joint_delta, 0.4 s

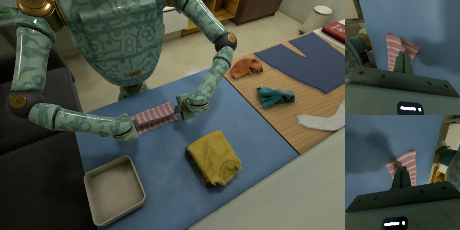R joints 67 31 -92 89 128 -99 -6, 348 -112 65, -51 15 -85, -86 -8 50, 2. L joints 65 31 -88 86 129 -104 -8, 356 122 63, -52 -15 -84, 85 -11 -51, 1. Torso joints 382. Base. Camera 777 -129 746, -49 27 -83, 45 89 2

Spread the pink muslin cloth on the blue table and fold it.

R476452500383533472440503 L481450498381526472443502 B500500500
